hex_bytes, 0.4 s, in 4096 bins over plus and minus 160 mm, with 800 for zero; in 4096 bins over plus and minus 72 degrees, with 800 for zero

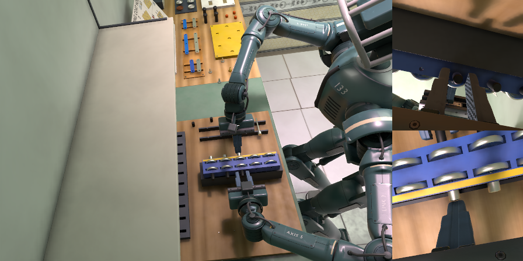R 47 880 632, 2 94 -34, -100 0 -6, 0. L 53 884 528, -6 32 94, -100 0 -6, 22. Base. Camera 969, -8 77 63, 99 11 0

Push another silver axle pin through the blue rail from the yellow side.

7A17F17368058007F3BED800800800800800800CCD800800800
